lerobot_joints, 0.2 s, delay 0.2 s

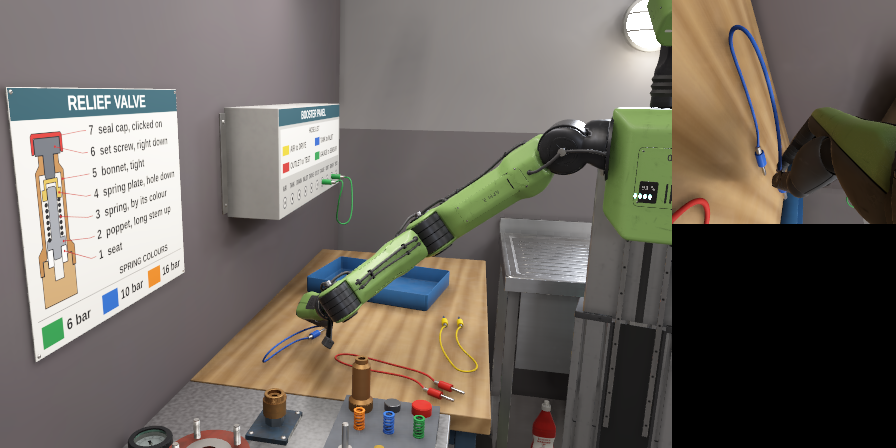R joints -5 53 68 -104 61, 179 -663 61, -77 -6 -64, -3 -99 12, 0, tips 15 37 124, 16 57 126, 6 44 65, -10 41 57. Torso joints 804. Base. Camera 1336 -31 599, -87 -45 -22, -46 89 1
{"j1.pos": -5.4, "j2.pos": 52.6, "j3.pos": 67.8, "j4.pos": -103.9, "j5.pos": 61.0, "grip.pos": 0, "thumb_x.pos": 15.0, "thumb_y.pos": 37.4, "thumb_z.pos": 124.5, "index_x.pos": 15.9, "index_y.pos": 56.6, "index_z.pos": 125.9, "middle_x.pos": 6.2, "middle_y.pos": 43.7, "middle_z.pos": 65.0, "ring_x.pos": -9.8, "ring_y.pos": 41.1, "ring_z.pos": 57.1, "t1.pos": 803.8, "forward.pos": 0.0, "left.pos": 0.0, "turn_left.pos": 0.0}

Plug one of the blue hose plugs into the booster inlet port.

{"j1.pos": -16.4, "j2.pos": 56.6, "j3.pos": 91.3, "j4.pos": -107.1, "j5.pos": 60.0, "grip.pos": 0, "thumb_x.pos": 16.4, "thumb_y.pos": 50.7, "thumb_z.pos": 119.3, "index_x.pos": 17.9, "index_y.pos": 42.6, "index_z.pos": 120.9, "middle_x.pos": 6.1, "middle_y.pos": 44.6, "middle_z.pos": 63.9, "ring_x.pos": -10.8, "ring_y.pos": 42.7, "ring_z.pos": 55.8, "t1.pos": 803.9, "forward.pos": -0.1, "left.pos": 0.0, "turn_left.pos": 0.0}
